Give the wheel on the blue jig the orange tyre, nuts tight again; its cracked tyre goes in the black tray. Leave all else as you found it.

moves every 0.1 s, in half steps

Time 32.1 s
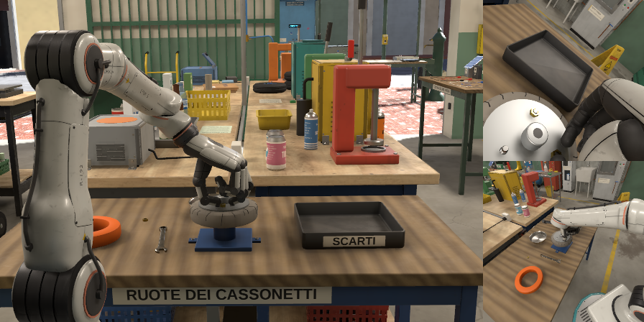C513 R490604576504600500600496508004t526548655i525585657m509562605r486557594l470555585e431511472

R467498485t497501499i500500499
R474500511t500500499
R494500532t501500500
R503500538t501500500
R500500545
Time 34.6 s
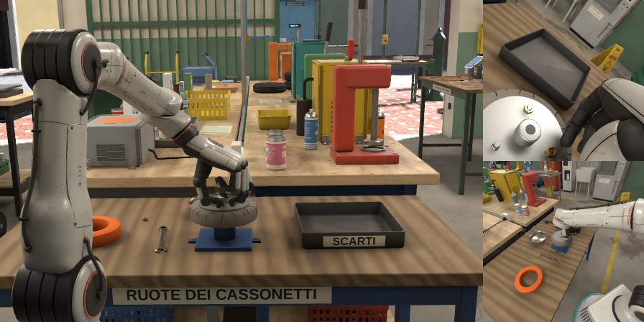C513 R489604575504600501600496508003t524548655i526584657m509562605r486557594l470555585e430511470

R472500513t500501500
R496498531
R503500538t501500500
R499500548
R515502528
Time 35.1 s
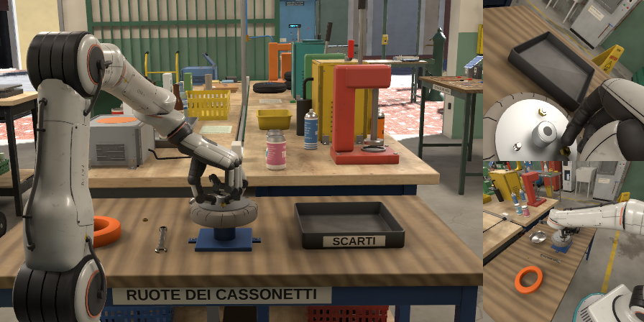C513 R486604582504600500600496507004t524549655i525587658m509562605r486557594l470555585e431512476

R533498508i501497498
R527496483
R505496466
R500496458
R502498454t494500500i499500501
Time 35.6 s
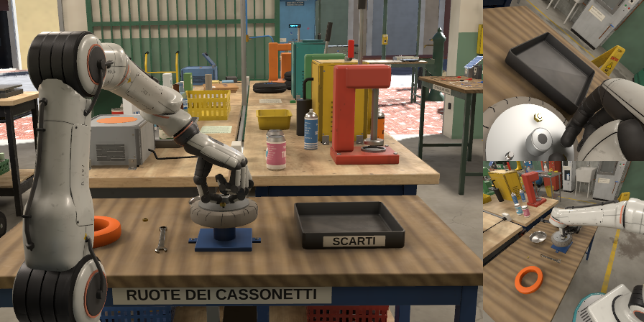C513 R489603579504600501600496508005t531547656i526584656m509562605r486557594l470555585e431511474

R496502467
R484500493t497502499
R483500503t500501500
Rt501500500
hold
